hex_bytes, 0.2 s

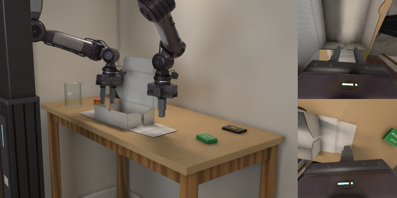R 53 372 1452, -1 100 0, 86 1 -51, 0. L -189 376 1702, -9 99 -8, -72 -12 -68, 42. Base. Camera 450, 0 21 98, 100 0 0

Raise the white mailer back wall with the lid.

7F69AA9297F7811A9FFFF8048017FF80080080097F800800800
